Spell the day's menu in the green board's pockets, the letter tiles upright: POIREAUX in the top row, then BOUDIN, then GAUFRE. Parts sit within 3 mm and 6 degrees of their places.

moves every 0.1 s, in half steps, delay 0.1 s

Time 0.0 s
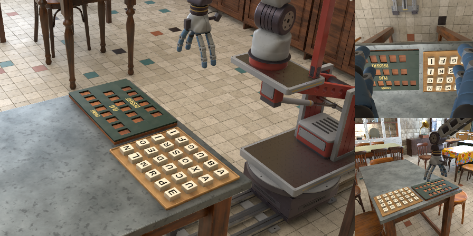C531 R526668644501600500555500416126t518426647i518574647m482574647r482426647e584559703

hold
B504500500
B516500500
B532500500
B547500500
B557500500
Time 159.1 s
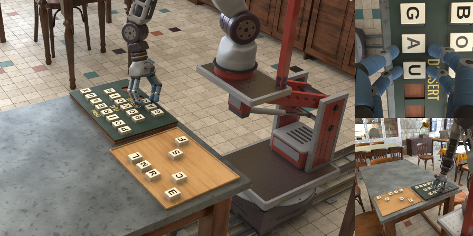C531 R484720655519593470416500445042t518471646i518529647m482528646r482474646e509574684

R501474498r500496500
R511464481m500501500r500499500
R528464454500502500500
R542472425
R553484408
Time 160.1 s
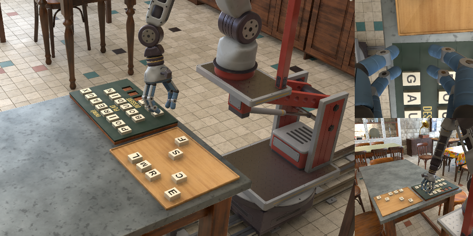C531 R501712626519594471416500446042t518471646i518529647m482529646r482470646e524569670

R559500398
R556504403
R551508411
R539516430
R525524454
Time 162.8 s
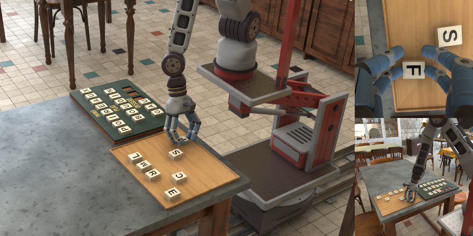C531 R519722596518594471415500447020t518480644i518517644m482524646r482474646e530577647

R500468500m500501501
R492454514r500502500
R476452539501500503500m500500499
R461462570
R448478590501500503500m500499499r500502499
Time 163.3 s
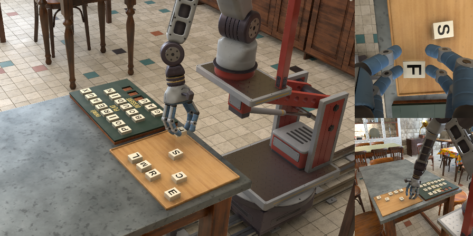C531 R516713600517594471415499447034t518475647i518525647m482526647r482474647e533572654

R442494601501500503500
R441500602501500503500m500498499r500502499
R441500602501500503500
R440500604502500504500
R440502604502500504500m500498500
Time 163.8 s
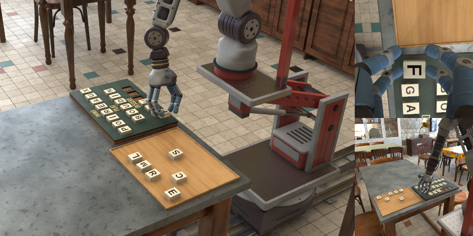C531 R501711625515594471415497447034t518475647i518525647m482526646r482474647e527568669

R441502602502498504500
R441502602m500497500
R441500602502500504500r500502500
R443504599
R449510589502500504500
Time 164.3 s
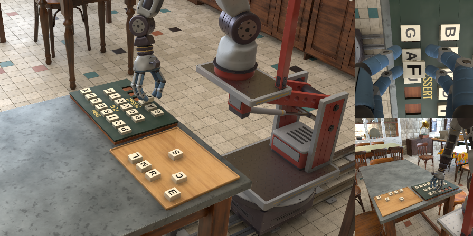C531 R486712651513595471416495446034t518475647i518525647m482526647r482474647e519568683

R459520569
R474526543502500504500r500503499
R488524521501500503500
R496514507m500497500
R499504502m500497499r500503499
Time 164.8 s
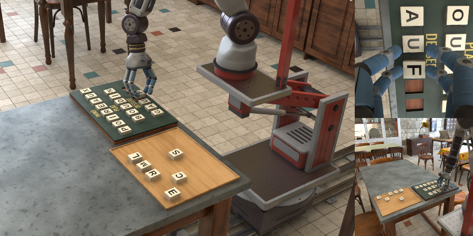C531 R479717664511595472416494446034t518475647i518525647m482526647r482474647e512571690

hold
Rm500496499
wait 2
R500504500
R500506500500498500500
R502508501r500504500
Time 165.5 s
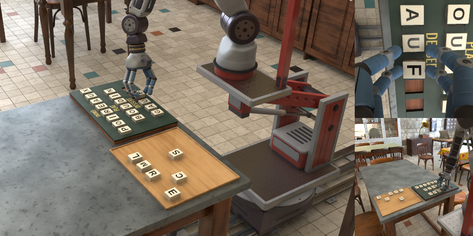C531 R479717664511595472416494446034t518475647i518525647m482525647r482474646e511571690

R503508499
R497512501497500489500
R495512501495500481500r500504499
R493508503496500484500
R499502502497500493500
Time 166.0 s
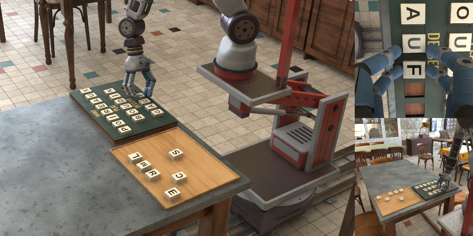C531 R478720664517594470416498445034t518475647i518525647m482526647r482474647e507574690

hold
Rr500504499
Rm500496499
Rt500497500i500503500m500499499r500500499
Rt500496500i500504500m500500499r500499499
Rm500501500r500498500
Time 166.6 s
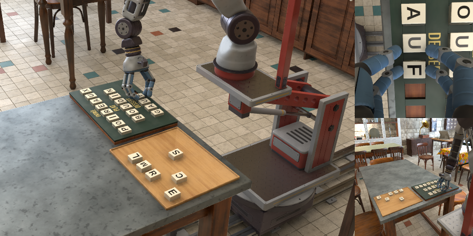C531 R478720664520593469416500445036t518474647i518526647m482526647r482475646e505575691

Rm500501500r500498500
Rm500501500r500498500
Rm500501500r500498500
Rm500502500
hold
R500490500
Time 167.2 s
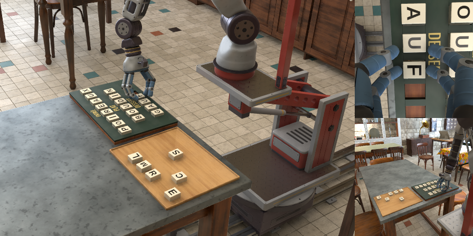C531 R478720664520593469416500445042t518471647i518529647m482528646r482472646e505575691

R499474497r500499501
R503464479
R509464447500498500500
R515472413
R515484393500498500500
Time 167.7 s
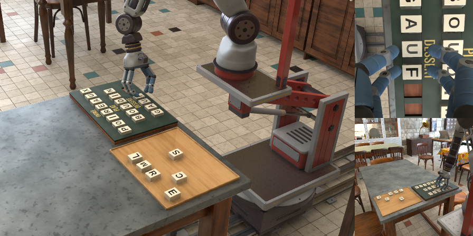C531 R479714660520593469417500445042t518471647i518529647m482529646r482471647e510572689

R519494383500498500500
R520500381
R520500381500498500500
R517500382499498502500
R517500382499498502500
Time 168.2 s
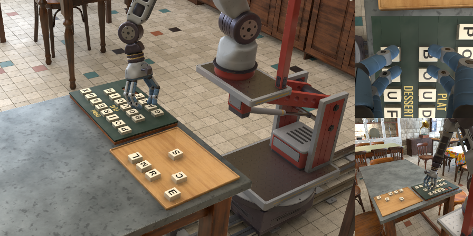C531 R484712631521593471418501443042t518471647i518529647m482529646r482471647e515573673

R519500383499498502500
R520498381500498500500
R520498381500498500500
R517500382
R517500382498498499500
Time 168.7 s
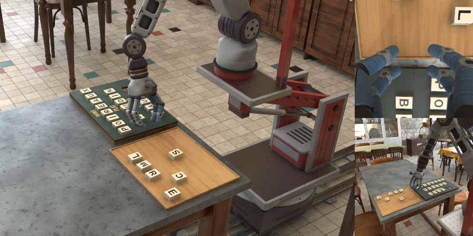C531 R488712601520594472419500442042t518471647i518529647m482529646r482471647e519577657

R517500382498498499500
R519500383499498502500
R519500383499498502500
R520498381
R517504386500498500500
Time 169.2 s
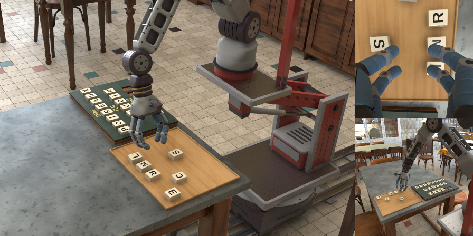C531 R493712572521594473420500440042t518471647i518529647m482529646r482471647e521586642

R517510398
R512520421499498502500
R508526451497498501500
R503524476
hold
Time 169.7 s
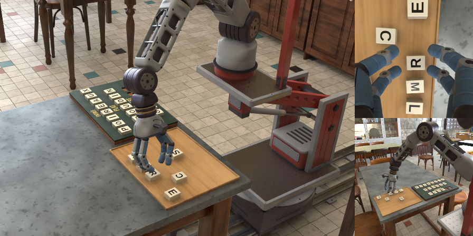C531 R497715549521594473421500439042t518471647i518529647m482529646r482471647e523597629

R501502498500500500500
hold
hold
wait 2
R500508500
R500518500
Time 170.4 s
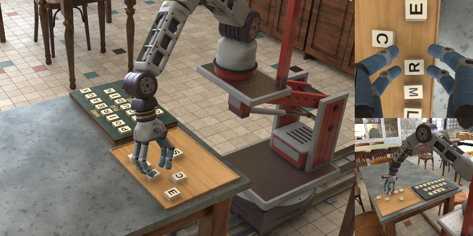C531 R497717548521594473421500439042t518471647i518529647m482529646r482471647e523599628

R500526500
R500526500
R498516499
hold
R499500502
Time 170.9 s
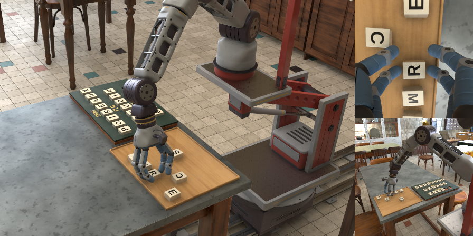C531 R497722548521594473421500439042t518471647i518529647m482529646r482471647e522601627

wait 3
Rt500503500i500498500m500499501r500502500
Rt500502499m500499500
Rt500505498i500493498m500494498r500507498
Rt500502500i500498500m500498500r500502500
Rt500501500i500497499m500498500r500503499
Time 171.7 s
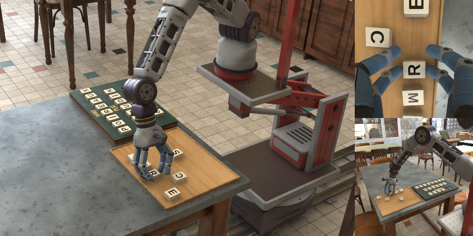C531 R497722549521594473421500439035t518475646i518525646m482526646r482474646e522601627

Rt500504499i500493498m500492498r500508498
Rt500509497i500486496m500485496r500515496
Rt500499501i500502501m500499501r500500501
R500496500
R500478500500498500500
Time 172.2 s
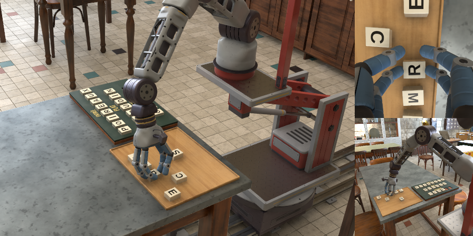C531 R497722549521594473421500439025t518478646i518519645m482526647r482475647e522601627

R501460503500494500500
R499452518500482500500
R495458536500468500500m500498499
R491472553499460502500r500501499
R492484560501458503500m500498499r500502499
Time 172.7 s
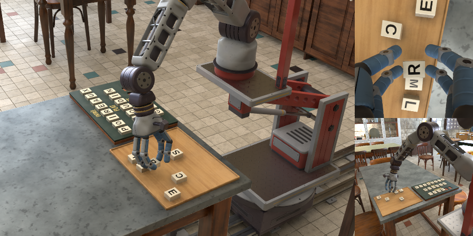C531 R496713553525594476431500427034t518475647i518525646m482526647r482474647e522597630

R491494565502458501500
R491496565502456501500
R490500567500456500500
R490500567500458500500m500498499
R489500566500458500500r500503499
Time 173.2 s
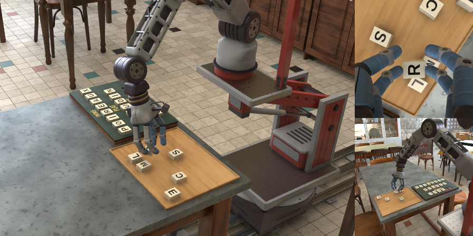C531 R494712570531594486463498407034t518475647i518525646m482526647r482474647e520592636

R490500564502458501500
R489502566502458501500
R490500567502458501500m500497500
R488500567499458502500
R489500566499458502500
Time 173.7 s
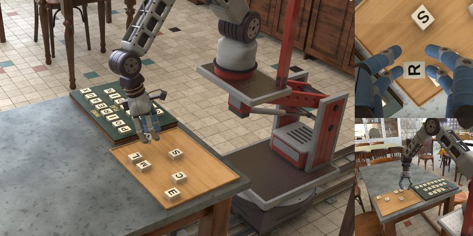C531 R492712587533594498499498400034t518475647i518525646m482526647r482474646e517589642

R486500566500458500500
R486500566502458501500r500503500
R486500566500458500500
R487500564499458502500m500496499
R486500566500458500500
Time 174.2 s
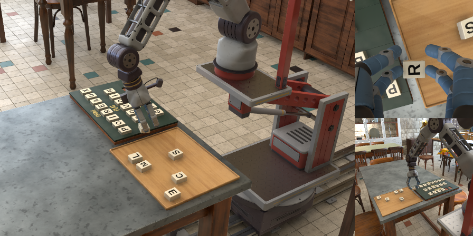C531 R488712604531595508535497406034t518475647i518525646m482526647r482474647e516586647

R487500564502458501500
R486500566500458500500
R487500564499458502500
R484500565500458500500
R485500563500458500500
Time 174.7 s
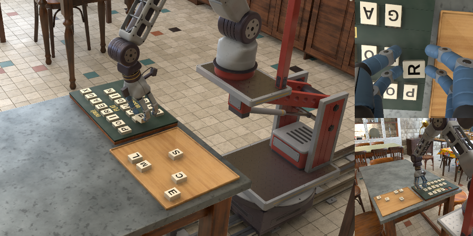C531 R485712621526595518566496425034t518475647i518525646m482525647r482474647e515582652

R485500563500458500500r500504499
R485498563500458500500
R484500565500458500500
R485500563500458500500
R485500563500458500500
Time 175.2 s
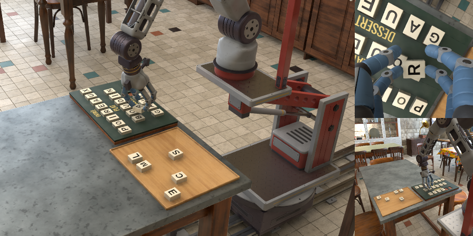C531 R480712637518595525589495454034t518475647i518525646m482525647r482474647e515579659

R484500562500458500500
R484500562500458500500
R484500562500458500500
R484498562500458500500
R484500562500458500500r500504499
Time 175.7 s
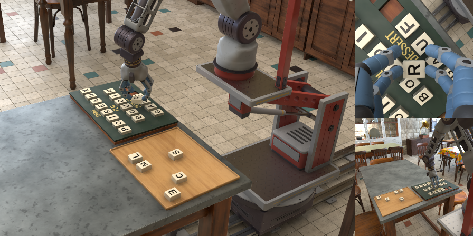C531 R476712653508595529599495490034t518475647i518525646m482525647r482474647e516575665

R485500561500458500500
R485500561500460500500
R485500561500460500500
R483502560500458500500m500496499
R484506558500458500500
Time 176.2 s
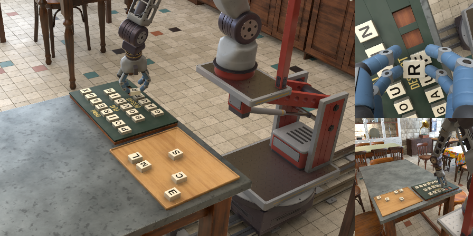C531 R472712669498595530597494525034t518475647i518525646m482525647r482474647e517572673

R485514556500458500500r500505498
R488520544502464501500
R492526528502472501500
R497520512500484500500r500504499
Rm500495499
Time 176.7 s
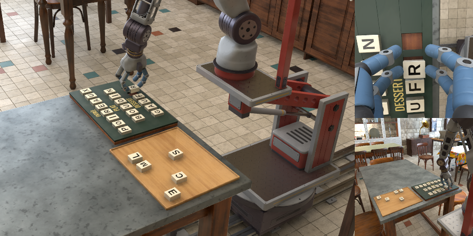C531 R468716680489595528584494554034t518475647i518525646m482526647r482475646e515571679

R500498500500500500500
hold
hold
Rr500504500
R498502499502502501500
R499506497503502502500
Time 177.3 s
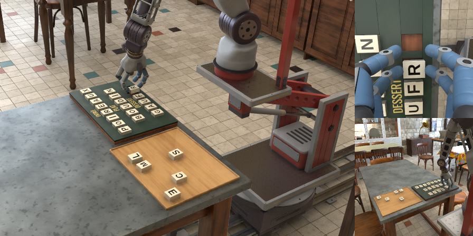C531 R468717680489595528584494554034t518475647i518525646m482525647r482475647e514572679

R498508496504502500500
R497508498
R497510501503502507500
R504512500507500516500
R507510497506500517500
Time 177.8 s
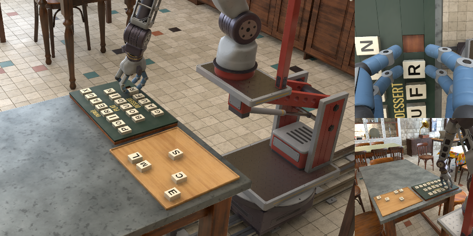C531 R468719680486594531585495553034t518475647i518525646m482525647r482475647e512573677

R505506496503500511500
hold
Rm500494499r500504499
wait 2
Rt500499500i500502500m500495499r500503499
Rt500496500i500504500m500498499r500500499
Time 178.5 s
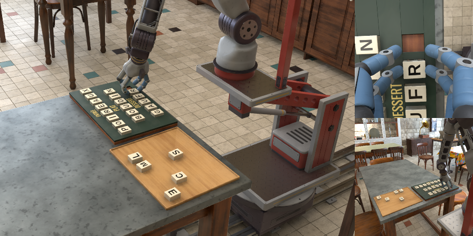C531 R468720679480592533585500553034t518475647i518525646m482526647r482475647e513574674

Rm500499499r500499499
Rm500500499r500499499
Rr500499499
Rm500501500r500498500
hold
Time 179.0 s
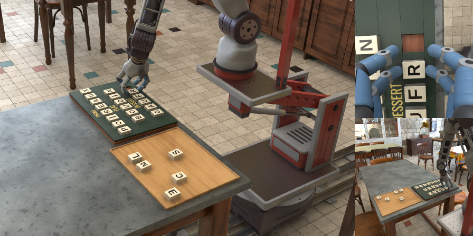C531 R468720679480592533585500553042t518471647i518529647m482526646r482473646e513574674

Rm500502501r500498501
hold
Rm500502500
hold
Rm500501500
R500492500
R501474498
R505462480500498500500
R515462448
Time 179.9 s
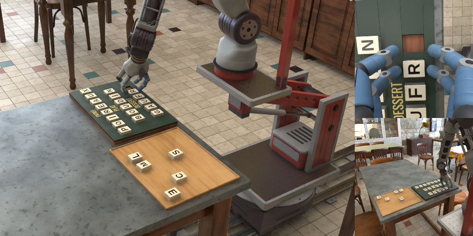C531 R468718679480592533585500553042t518471647i518529647m482529647r482471647e514573675

R523474416
R527486397498498499500
R529496389
R531498386498498499500
R531500386
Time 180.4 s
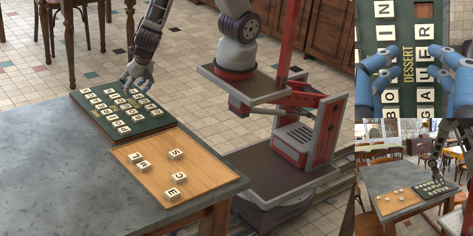C531 R474712659479592532584500554042t518471647i518529647m482529647r482471647e523571667

R528502386498498499500
R528502386
R531500386498498499500
R531500386498498499500
R530500387
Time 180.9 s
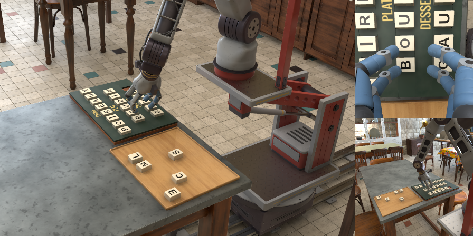C531 R481712630479593532583500555042t518471647i518529647m482529647r482471647e528575652

R528500386498498499500
R530500387
R530502387498498499500
R530500387498498499500
R529500385
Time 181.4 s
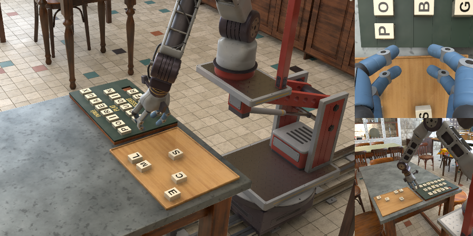C531 R489712602479593531583500556042t518471647i518529647m482529647r482471647e533583638

R529500385498498499500
R530502387
R530500387498498499500
R530500387497498501500
R528500386497498501500
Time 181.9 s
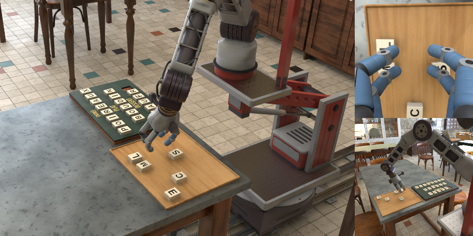C531 R497712573480593530582499558042t518471647i518529647m482529647r482471647e537595624

R530500387498498499500
R530502387498498499500
R530504392
R525512401498498499500
R518520422
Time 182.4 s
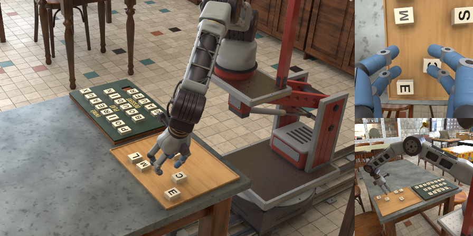C531 R505712545479593529581500559042t518471647i518529647m482529647r482471647e542615610

R511528451497498501500
R507524476
hold
R499504497498500499500
hold
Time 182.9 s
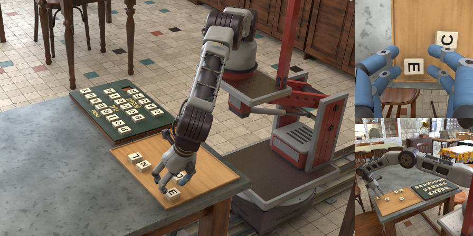C531 R508717533479594528580500560042t518471647i518529647m482529647r482471647e543630603

hold
R500508500
R498518499
R498526499
R500524500
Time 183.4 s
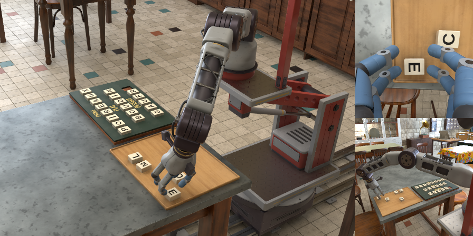C531 R507719533479594527580500560042t518471647i518529647m482529647r482471647e543631603

R500516500
R500508500
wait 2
Rt500502500i500498500m500498500r500502500
hold
Rt500505499i500493499m500493499r500507499
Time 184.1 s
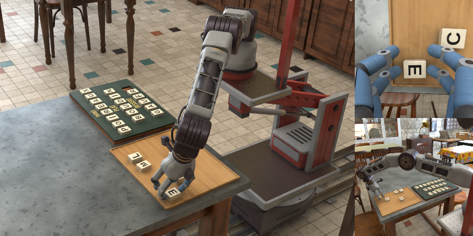C531 R507722533479594527580500560040t518472647i518528647m482528647r482472647e542633602

Rt500502500i500499500m500499500r500501500
Rt500502500i500498500m500498500r500502500
Ri500501500m500499500r500501500
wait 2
R500478500500502500500r500502500
R500458504500506500500m500498500
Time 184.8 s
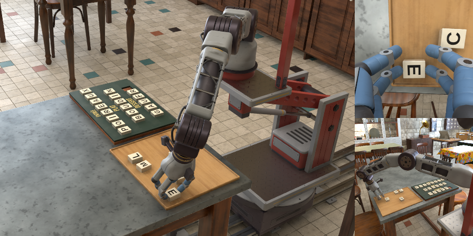C531 R507722533480594527580500560034t518475647i518525646m482526647r482474647e543633602

R496446523500518500500
R489456545501532498500r500502500
R485468563501542498500
R484484570501544498500
R483494576500542500500
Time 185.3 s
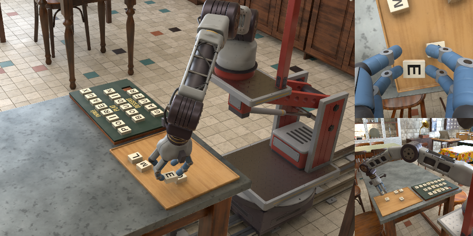C531 R505712542487594531592500540034t518475647i518525646m482526647r482474647e540622607

R483498576498542499500m500497499r500503499
R481498575498542499500
R482500573499542497500
R484500574501542498500
R484500574501542498500
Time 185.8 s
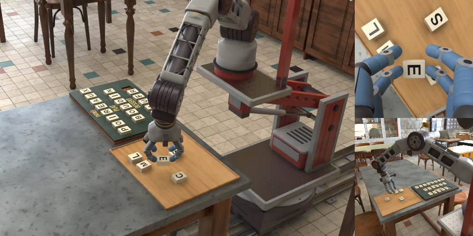C531 R501712561500594533600499504034t518475647i518525646m482526647r482474647e534607616

R482500573500542500500
R482500573498542499500
R482500573498542499500m500497500
R482500573499542497500r500503499
R482500573501542498500
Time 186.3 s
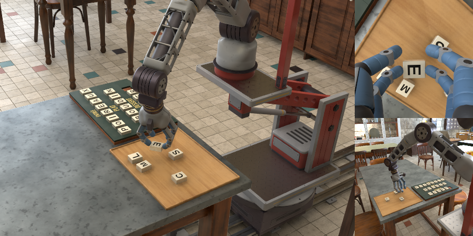C531 R497712580512595530595498467034t518475647i518525646m482526647r482474647e528597627

R482500573500542500500
R483500571500542500500m500496499
R481500570498542499500
R481500570498542499500
R480498572500542500500
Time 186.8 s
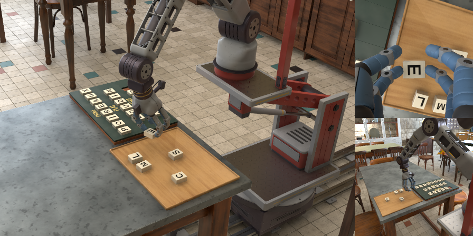C531 R493712598523595523576497435034t518475647i518525646m482526647r482474646e522589638

R482500573500540500500m500496499
R481500570500540500500
R481500570500542500500r500504500
R481500570499542502500
R481500570497542501500
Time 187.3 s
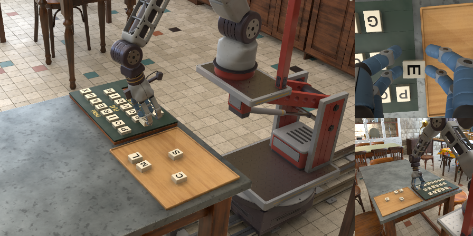C531 R488712615529595513548497412034t518475647i518525646m482525647r482474647e517583650

R481498570498542499500r500504499
R478500571500542500500
R479500569500542500500
R479500569500542500500
R479500569499542502500
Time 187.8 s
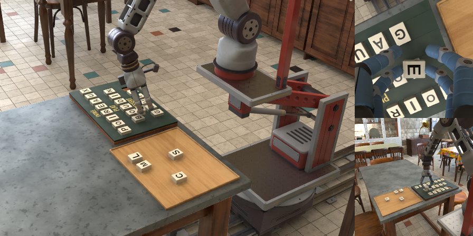C531 R484712632532595500513496401034t518475647i518525646m482525647r482475647e513578664

R480500572499542502500
R479500569500542500500m500496498
R477498570500542500500
R478500568500540500500r500504498
R478500571499540502500
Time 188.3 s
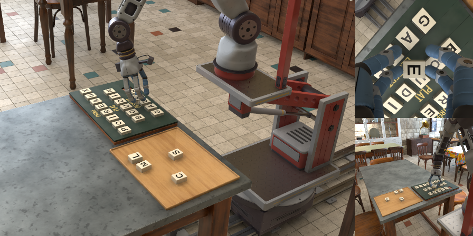C531 R478712650529595488476495403034t518475647i518525646m482525646r482474647e511575677

R477500570501542503500
R478500571502542501500
R478500568502542501500
R477500570500542500500m500496500
R477502570499542502500
